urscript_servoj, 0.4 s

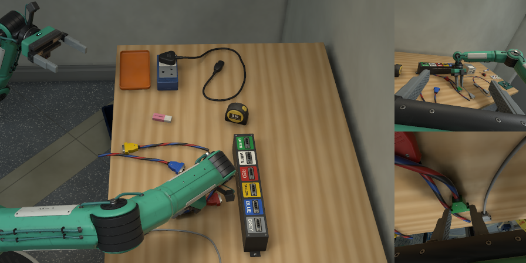R joints -64 134 40 73 -37 93 -137, 582 -396 33, -48 31 -82, -55 -84 0, 34. L joints 54 19 -20 123 -106 66 11, 530 12 324, 33 -94 -7, -93 -34 16, 110. Torso joints 515. Camera 27 -1163 1429, 42 51 -75, 79 -62 2
servoj([-1.1175, 2.3451, 0.7012, 1.2772, -0.6539, 1.6170, -2.3929]) # right
rq_move(177) # right
servoj([0.9409, 0.3258, -0.3491, 2.1397, -1.8421, 1.1598, 0.1873]) # left
rq_move(0) # left
set_torso([0.515])

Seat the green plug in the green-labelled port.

servoj([-1.1483, 2.3510, 0.6991, 1.2671, -0.6564, 1.5922, -2.4069]) # right
servoj([0.9408, 0.3248, -0.3501, 2.1361, -1.8420, 1.1591, 0.1848]) # left
